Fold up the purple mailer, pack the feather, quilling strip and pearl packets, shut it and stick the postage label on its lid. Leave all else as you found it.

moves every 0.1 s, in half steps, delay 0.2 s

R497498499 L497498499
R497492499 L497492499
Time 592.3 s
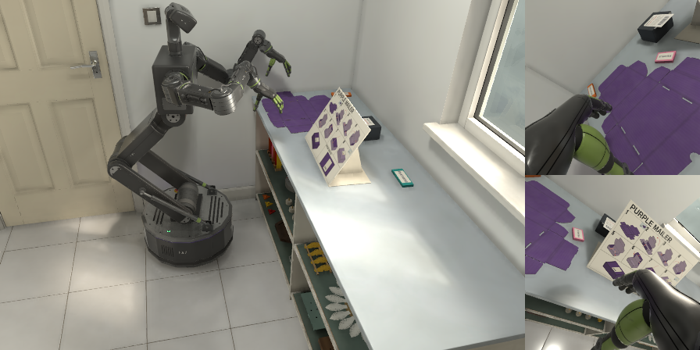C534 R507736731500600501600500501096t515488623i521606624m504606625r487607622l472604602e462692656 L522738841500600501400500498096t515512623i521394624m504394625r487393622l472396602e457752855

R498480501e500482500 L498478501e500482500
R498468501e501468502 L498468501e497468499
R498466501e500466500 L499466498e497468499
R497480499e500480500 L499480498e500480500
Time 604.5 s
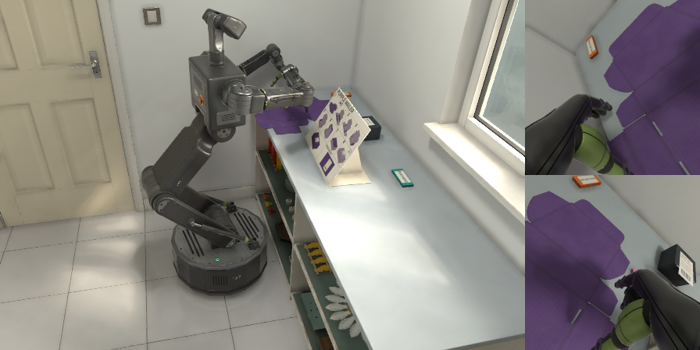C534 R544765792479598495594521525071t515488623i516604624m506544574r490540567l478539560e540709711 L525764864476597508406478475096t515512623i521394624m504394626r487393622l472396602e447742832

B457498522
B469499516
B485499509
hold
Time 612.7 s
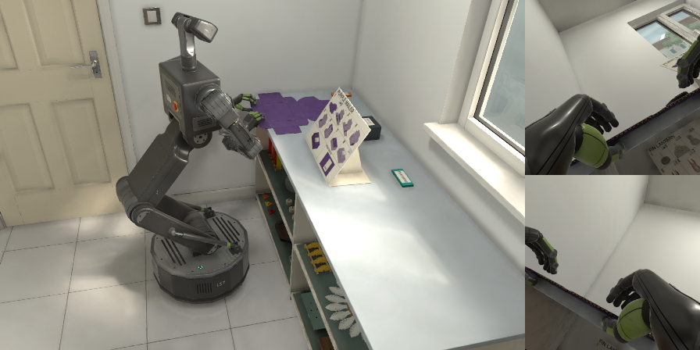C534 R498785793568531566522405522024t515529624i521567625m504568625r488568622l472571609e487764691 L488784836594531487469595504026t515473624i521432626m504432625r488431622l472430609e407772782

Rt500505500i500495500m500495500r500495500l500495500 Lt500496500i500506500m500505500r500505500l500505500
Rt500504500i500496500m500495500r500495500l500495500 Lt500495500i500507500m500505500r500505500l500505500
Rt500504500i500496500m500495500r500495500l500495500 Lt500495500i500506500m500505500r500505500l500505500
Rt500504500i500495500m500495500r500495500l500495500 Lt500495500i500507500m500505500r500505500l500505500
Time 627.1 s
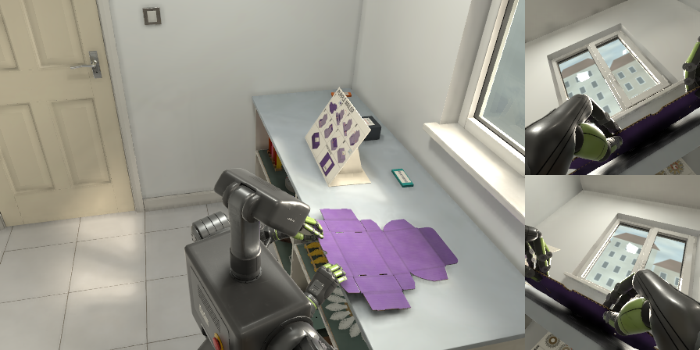C534 R562775511567533566525406522000t514539624i523552624m504551624r487549621l472551609e555764406 L552774555593533487467594503000t515462624i522449626m504449623r488451621l473451609e470773497

R499538498500500496500t500524489i497487494 L499538498501500497500t500475489r500501499
R499524498t500512496i498494498m500498499r501497499 L502526499t499487496i499509497m500502499r500501500
Rt500501500i500501500m500501500r500501500 Lt501500500i500499500m500499500r500501500
R501500497t500498500i501503500m500503500r500502500l500503500 Lt500502500i500497500m500498500r500498500l500497500
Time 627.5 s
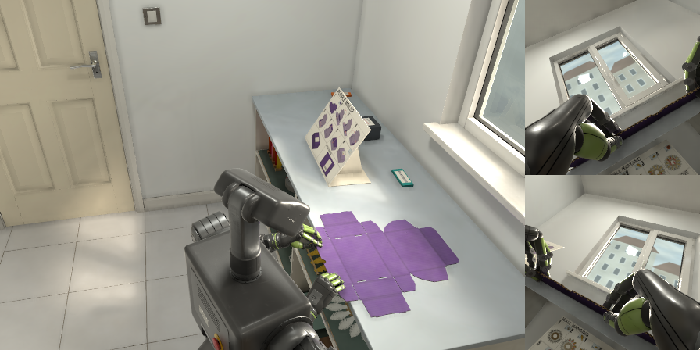C534 R562784511568531566522405522000t514538624i523551624m504551623r487549621l472551609e549766407 L552783555595530488470595504000t515462624i522450626m504449623r488450621l473451609e473773499

Rt500497499i501505500m500505500r500504500l500505500 Lt500503499i500493501m500496500r500496500l500495500
Rt500490499i501513501m500512501r499513500l500515500 Lt499510499i501483500m500488501r500490500l500484501
Rt501488499i499513501m500513501r500517500 Lt499513499i501479499m500486501r500488500l499485500
Rt501492500m500510501l500508500 L499498498t500507500i499485497r500490500l500487500
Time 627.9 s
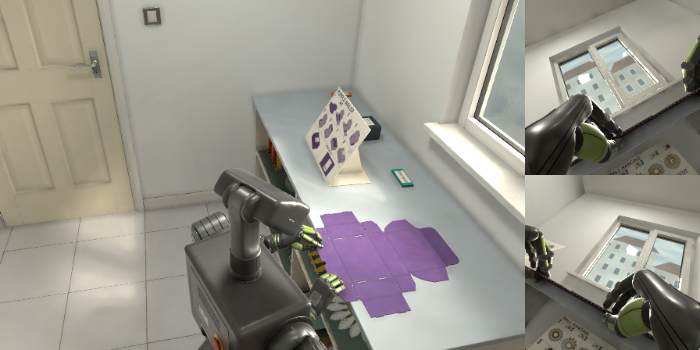C534 R562785511568531566522405522006t514534624i523555624m504555624r487553621l472555609e549766407 L552784555594531488470595504005t515466624i521447626m504446624r488447621l472447609e473773499

Rt501498500i498504500l500506500 Li499495499m500495501r499492501l500493499
Rr500502501 Li499501501r499495501
Ri499501500 Li500503501
R489498497 L488496495i500502500
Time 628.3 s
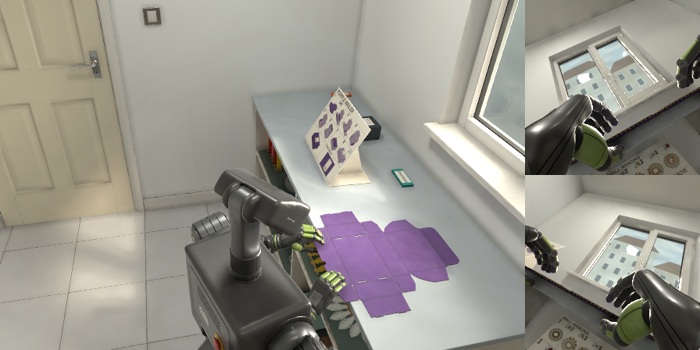C534 R562785511568531566522405522027t515525624i522567625m504567625r487568621l472568609e549766407 L552784555594531488469595504029t515475624i521430625m504433625r488434622l472431609e473773499

R470498491t500498500i500503500m500502500r500501500l500502500 L470496491t500501500i500500499m500498500r500498500l500498500
R458494489r500502500l500502500e475514491 L458494489i500498500r500497500l500497500
R455490488m500503500l500502500 L455490488i500498500r500498500l500498500
R458474489499500503500t500497500i500503500m500504500r500503500l500504500 L460474490502500504500t500504500i500496500m500496500r500496500l500496500
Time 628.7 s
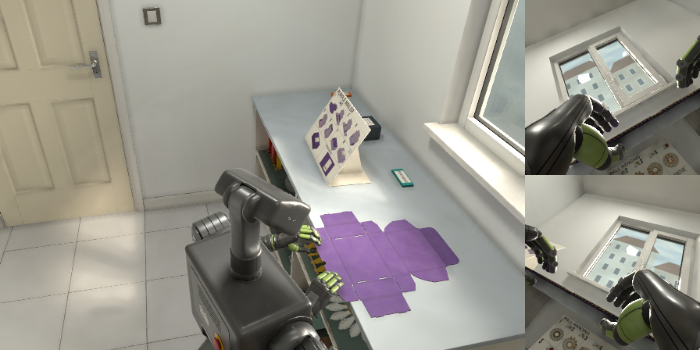C534 R558785510568531566522405522029t515525624i521569625m504568625r487569622l472571609e548767407 L548784554594531488469595504029t515475624i521432625m504432625r487431622l472429609e471773498

R463450490495500507500m500502500l500503500 L466450491503500510500t500502500i500499500m500499500r500499500l500499500
R478436493484500517500t500495500i500505500m500504500r500505500l500505500 L477434492503502523500t500505500i500495500m500495500r500495500l501495500
R495428498472500529500t500498500i500502500m500502500r500502500l500502500 L493428495504502541500t500501500i500499500m500499500r500499500l501499500
R504424500464500535500t500495500i500505500m500505500r500505500l500505500e515490510 L503424496506500549500t500506500i500494500m500494500r500495500l500494500
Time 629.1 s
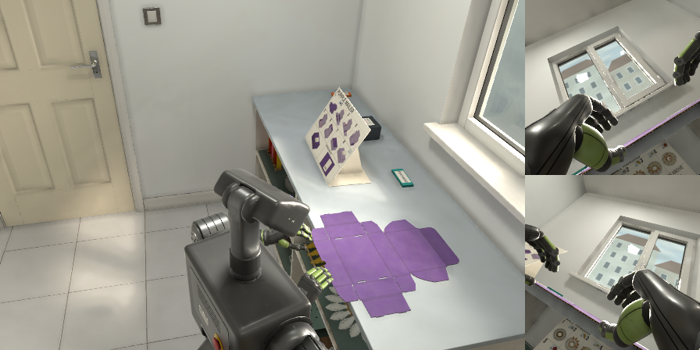C534 R549778509567537565526407525035t515522624i521572625m504572625r487573622l472575609e544770404 L539777552592537488463593505034t515478624i521429625m504429625r487428622l472426609e463775494

R505424502462500539500e536470542 L507422496507500551500i500496500l500496500
R502444504471498527500e534468546 L507442496505500538500
R498476501486498512500e514484522 L504474498502498517500
hold
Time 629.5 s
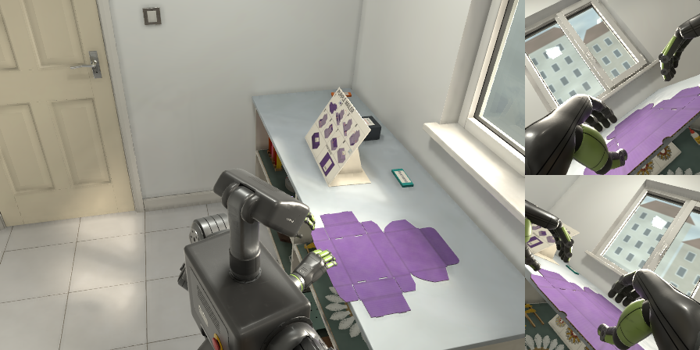C534 R549762509552567552549426547046t515517624i521577625m503577625r487578622l472580609e548767406 L539762552573568491433573510046t515483624i521423625m504423625r487423622l472420609e449769501

hold
hold
Rt500499501i499502501m501499500
Rt500492502i498509502m501488495r500493498l501498500
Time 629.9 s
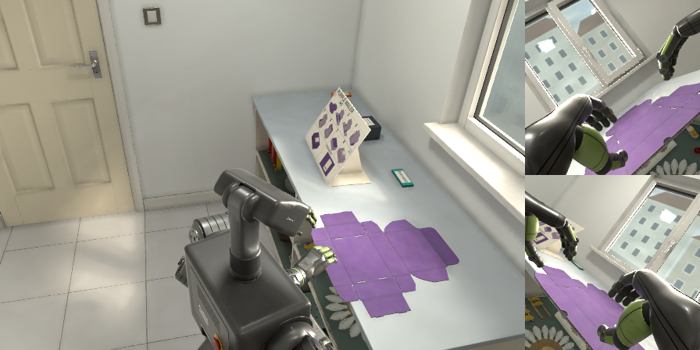C534 R548761509550571550551429550046t515516624i521578625m503577625r487578622l472580609e550765409 L539761552570571491430571509047t515484624i521423625m504422625r487422622l473420609e447767504

Rt500483501i496519501m501472477r501473484l503481496
Rt500477499i495522498m502469459r502464465l507462479
Rt500480497i496517496m502481462r503474453l506464461
Rm501495476r502490463l504482458
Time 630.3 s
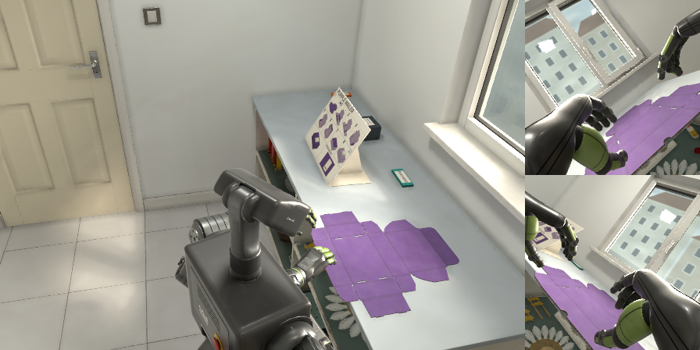C534 R549762509550571550551429549055t515504626i518594627m504554609r488558611l474566607e550765409 L539761552570571491430571509047t515484624i521423625m504422625r487422622l473420609e447767504

Rm500499490r501498485l501497473
Ri500501500m500500495r500500498
Rr500500498l500501497
Rr500501496l500500499
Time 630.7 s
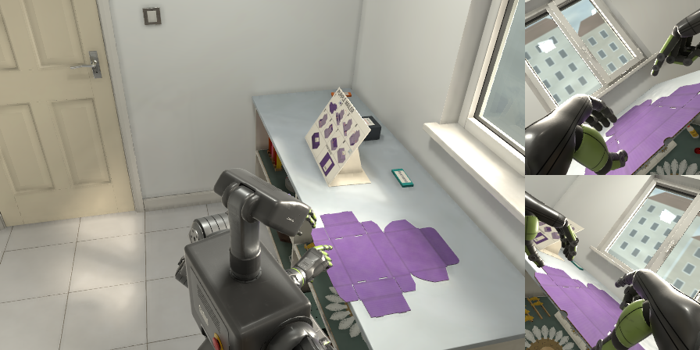C534 R549762509550571550551429549072t515488623i515606623m506543576r490539569l479539561e550765409 L539761552570570491430571509047t515484624i521423625m504422625r487422622l473420609e447767504

R503498496
R530494470496496505500e545488483 L501468497
R565490435489492513500e586482445 L502426499500502500500
R587488412485488519500e591480417 L502430499
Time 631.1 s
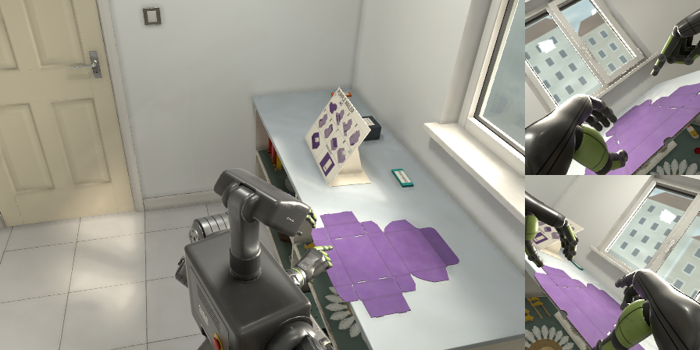C534 R549762508550571550551430550072t515488623i515606624m506543574r490540566l479539560e550765409 L539760552570570491430571509047t515484624i521423625m504422625r487422622l473420609e447767504

R591488408484488520500e582478404 L501468497
R590486410483488518500e564478400
R589486411483488518500t500502501i500498501e558468396
R589488411484488520500e560448393
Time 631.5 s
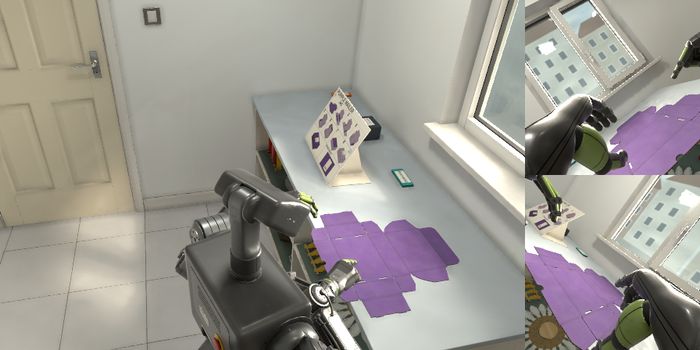C534 R567759489536582545555443561072t515488623i515606624m506543574r490540566l479539560e569761392 L539749552570571491430571510047t515484624i521422625m504422625r487422622l473420609e446764509

R589488411484488520500e558432389
R589488411484488520500e549422388
R588488410484488520500
R588488410484488520500
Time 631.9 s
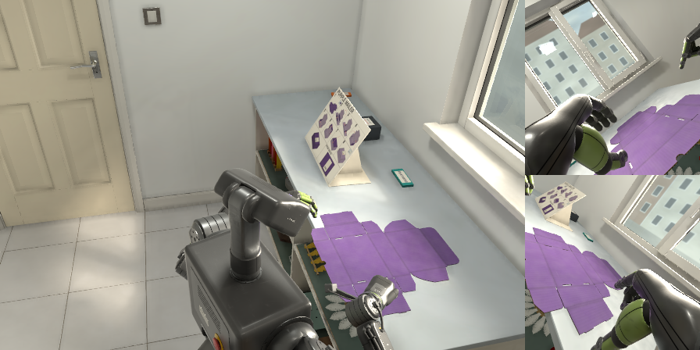C534 R586757469519591536555459573069t515489624i515603625m506543574r490540566l479539560e582750367 L539750552570570491430571509047t515484624i521422625m504422625r487422622l473420609e446764509

R588488410484488520500
R589488411484488520500
R589486411484488520500t500501500i500499500
R589486411484490520500t500504501i500496501
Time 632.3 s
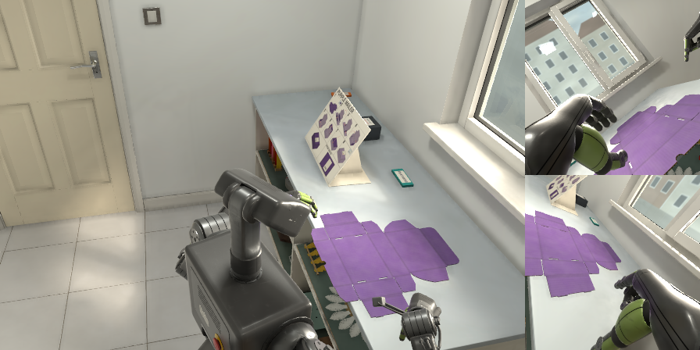C534 R605754449503597526553477582068t515490624i515603625m506543574r490540566l479539560e587732345 L539750552570570491430571509047t515484624i521422625m504422625r487422622l473420609e446764509

R587488412485488519500t500508502i500493502m500500498r500500498l500500498
R585488413485488519500t500506502i500497501
R583488414485488519500t500501500i500503499m500500499r499500500l500500499
R557490442489490513500t500496499i500506498m500500502r500500501l500500501
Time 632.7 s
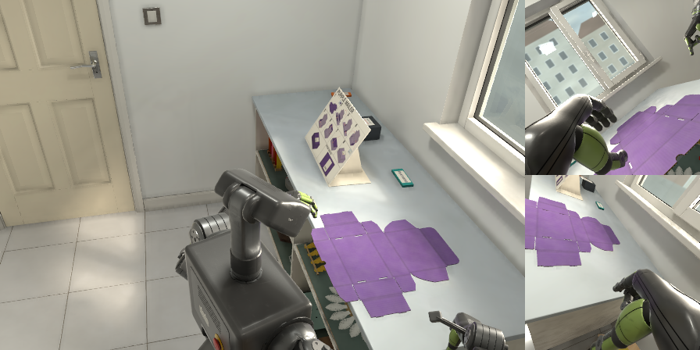C534 R624751429487598514548494588059t515495625i515595627m506543573r490540565l479539559e587720335 L539750552570570491430571509047t515484624i521422625m504422625r487422622l473420609e446764509

R522496477t500496499i500507498r500500502
Rr500500501l500500501
hold
R497498499498500501500i500503499
